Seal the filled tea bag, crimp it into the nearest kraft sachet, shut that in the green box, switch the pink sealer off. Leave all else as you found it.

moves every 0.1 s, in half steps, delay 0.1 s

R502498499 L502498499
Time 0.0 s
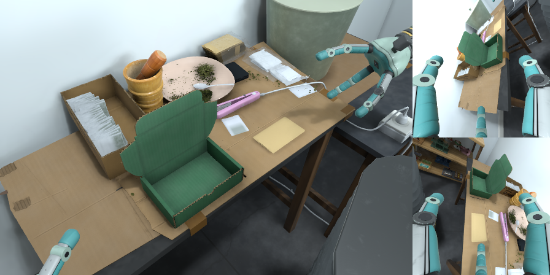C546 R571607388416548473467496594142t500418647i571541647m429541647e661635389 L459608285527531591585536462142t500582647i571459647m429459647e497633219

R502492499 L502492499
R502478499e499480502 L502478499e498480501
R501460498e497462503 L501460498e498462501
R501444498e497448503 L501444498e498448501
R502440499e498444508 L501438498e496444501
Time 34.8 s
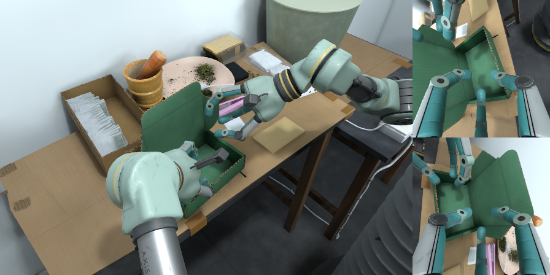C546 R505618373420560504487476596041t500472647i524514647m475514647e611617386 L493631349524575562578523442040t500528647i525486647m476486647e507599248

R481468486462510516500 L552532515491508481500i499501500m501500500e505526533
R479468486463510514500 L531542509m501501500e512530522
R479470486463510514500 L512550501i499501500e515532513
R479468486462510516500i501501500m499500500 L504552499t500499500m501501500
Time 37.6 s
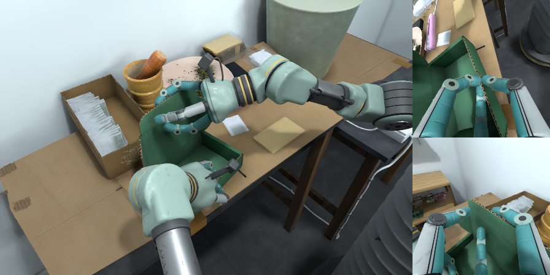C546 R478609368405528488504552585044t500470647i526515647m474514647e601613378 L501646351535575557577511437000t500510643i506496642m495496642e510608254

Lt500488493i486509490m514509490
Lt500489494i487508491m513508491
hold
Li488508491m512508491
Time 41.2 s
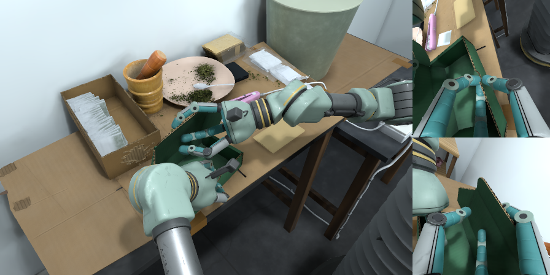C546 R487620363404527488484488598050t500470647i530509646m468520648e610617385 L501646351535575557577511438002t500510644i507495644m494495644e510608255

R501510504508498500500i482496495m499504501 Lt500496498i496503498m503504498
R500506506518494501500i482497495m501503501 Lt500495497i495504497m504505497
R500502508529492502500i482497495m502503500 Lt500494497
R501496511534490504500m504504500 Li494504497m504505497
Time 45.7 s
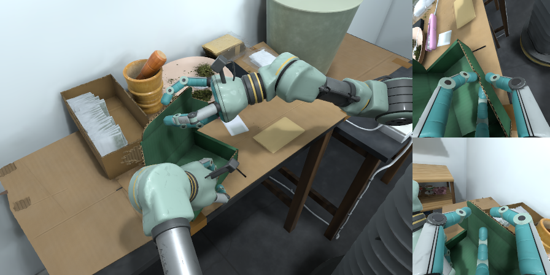C546 R481605365404524484494538592043t500470647i525514646m476517647e604614382 L501646352535574557577511438020t500517647i515491647m482493647e510608254

R484510512479506492500e482480497
R488512513486504492500
R493506508492502493500
hold
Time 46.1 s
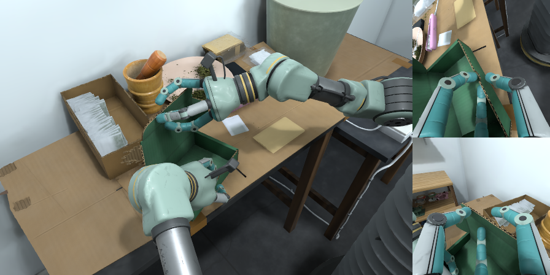C546 R478608368405526485500550587044t500470647i526515647m474515646e602611380 L501646352535574557577512438019t500517647i515491647m484492647e510608254

R502496501
L502496499
hold
hold
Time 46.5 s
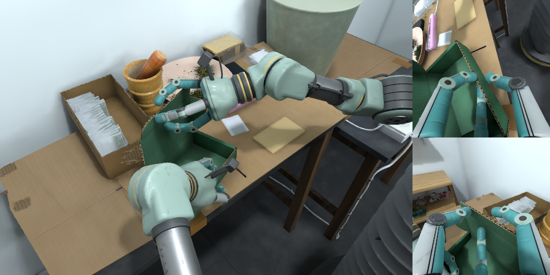C546 R478608368405527484501552585044t500470647i526515647m474515646e601611380 L501646352535574557577512438019t500517647i515491647m485492647e511608254

hold
hold
hold
hold
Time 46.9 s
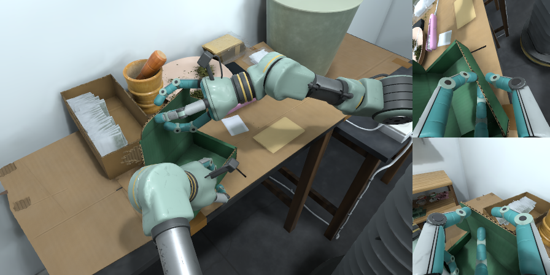C546 R477608368405527484501552585044t500470647i526515647m474515646e601611380 L501646352535574557577512438019t500517647i515491647m484492647e510608254

hold
hold
hold
hold
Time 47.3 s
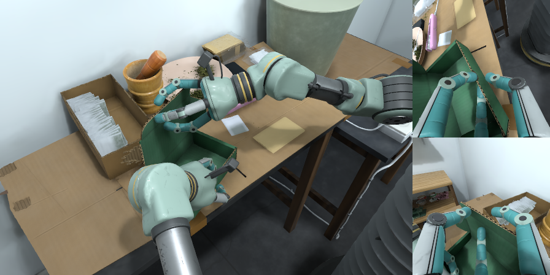C546 R477608368405527484501552585044t500470647i526515647m474515646e601611380 L501646352535574557577512438019t500517647i515491647m484492647e510608254

hold
hold
hold
hold
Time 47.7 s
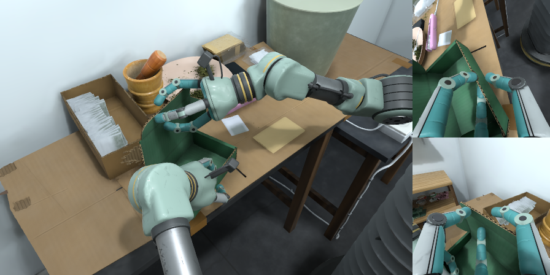C546 R477608368405527484501552585044t500470647i526515647m474515646e601611380 L501646352535574557577512438019t500517647i515491647m484492647e510608254

hold
hold
hold
hold
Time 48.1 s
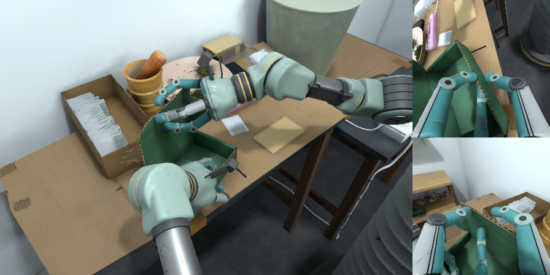C546 R477608368405527484501552585044t500470647i526515647m474515646e601611380 L501646352535574557577512438019t500517647i515491647m484492647e510608254

hold
hold
hold
hold
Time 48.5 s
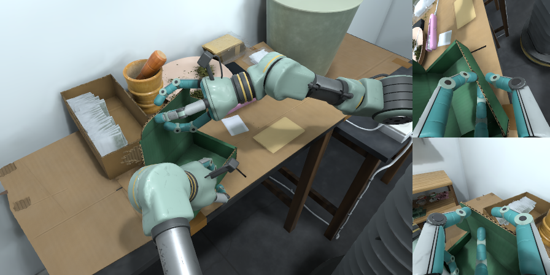C546 R477608368405527484501552585044t500470647i526515647m474515646e601611380 L501646352535574557577512438019t500517647i515491647m484492647e510608254

hold
hold
hold
hold
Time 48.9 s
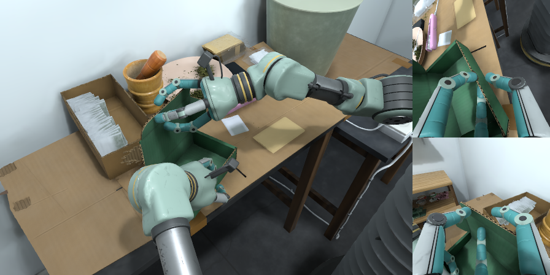C546 R477608368405527484501552585044t500470647i526515647m474515646e601611380 L501646352535574557577512438019t500517647i515491647m484492647e510608254

hold
hold
hold
hold
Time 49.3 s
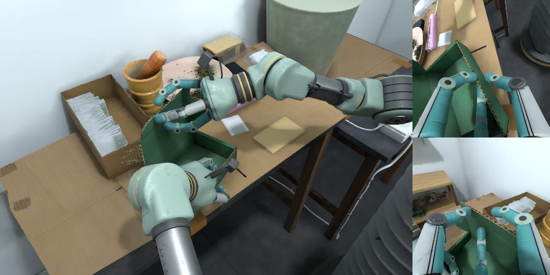C546 R477608368405527484501552585044t500470647i526515647m474515646e601611380 L501646352535574557577512438019t500517647i515491647m484492647e510608254

hold
hold
hold
hold
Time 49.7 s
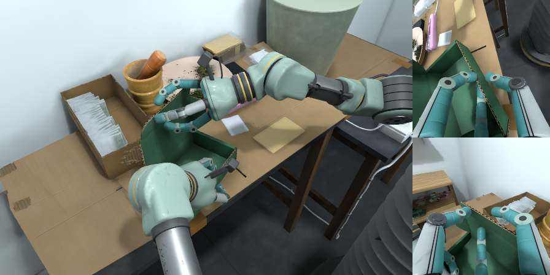C546 R477608368405527484501552585044t500470647i526515647m474515646e601611380 L501646352535574557577512438019t500517647i515491647m484492647e510608254

hold
hold
hold
hold
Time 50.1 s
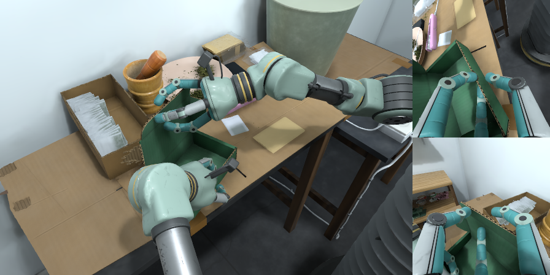C546 R477608368405527484501552585044t500470647i526515647m474515646e601611380 L501646352535574557577512438019t500517647i515491647m484492647e510608254

hold
hold
hold
hold
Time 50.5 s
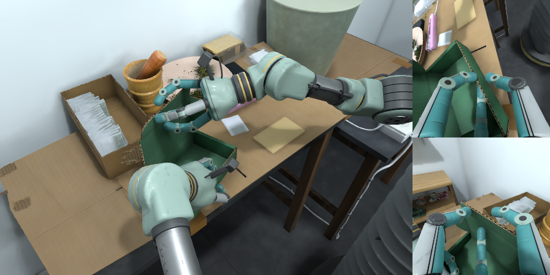C546 R477608368405527484501552585044t500470647i526515647m474515646e601611380 L501646352535574557577512438019t500517647i515491647m484492647e510608254

hold
hold
hold
hold
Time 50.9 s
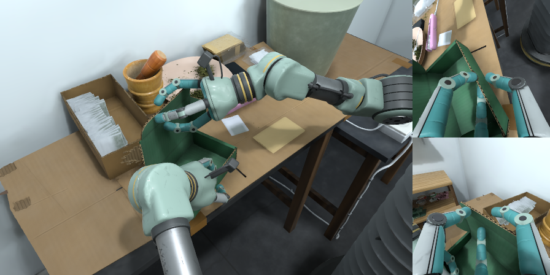C546 R477608368405527484501552585044t500470647i526515647m474515646e601611380 L501646352535574557577512438019t500517647i515491647m484492647e510608254

hold
hold
hold
hold
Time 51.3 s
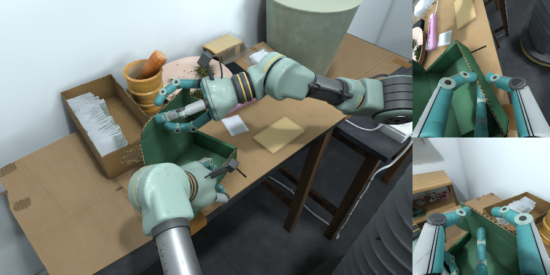C546 R477608368405527484501552585044t500470647i526515647m474515646e601611380 L501646352535574557577512438019t500517647i515491647m484492647e510608254

hold
hold
hold
hold
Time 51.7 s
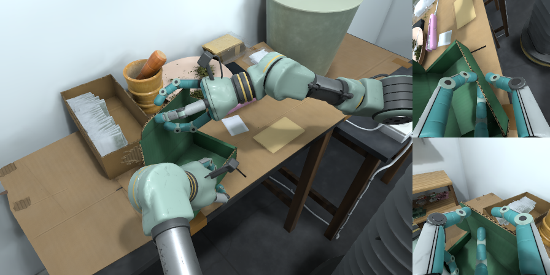C546 R477608368405527484501552585044t500470647i526515647m474515646e601611380 L501646352535574557577512438019t500517647i515491647m484492647e510608254

hold
hold
hold
hold
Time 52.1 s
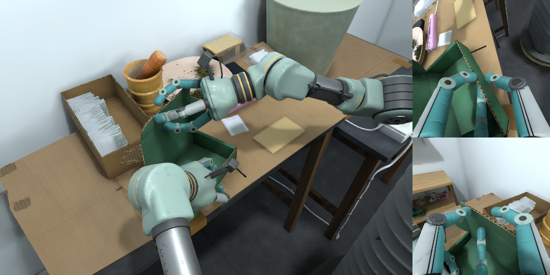C546 R477608368405527484501552585044t500470647i526515647m474515646e601611380 L501646352535574557577512438019t500517647i515491647m484492647e510608254

hold
hold
hold
hold
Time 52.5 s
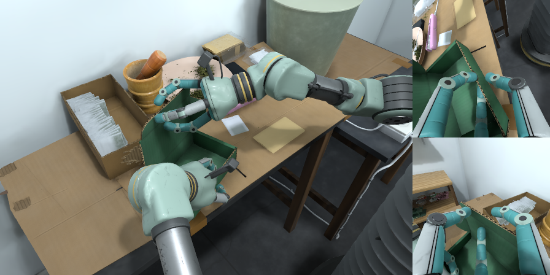C546 R477608368405527484501552585044t500470647i526515647m474515646e601611380 L501646352535574557577512438019t500517647i515491647m484492647e510608254

hold
hold
hold
hold
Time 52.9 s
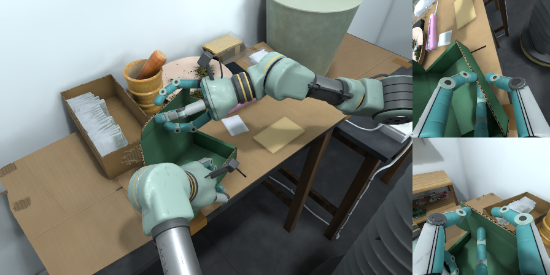C546 R477608368405527484501552585044t500470647i526515647m474515646e601611380 L501646352535574557577512438019t500517647i515491647m484492647e510608254

hold
hold
hold
hold
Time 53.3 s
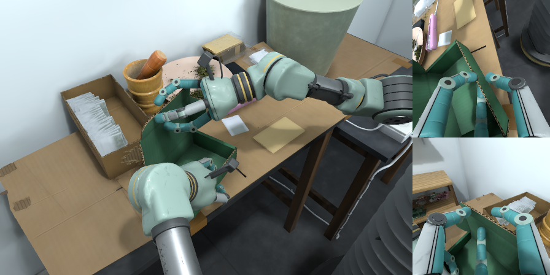C546 R477608368405527484501552585044t500470647i526515647m474515646e601611380 L501646352535574557577512438019t500517647i515491647m484492647e510608254

hold
hold
hold
hold
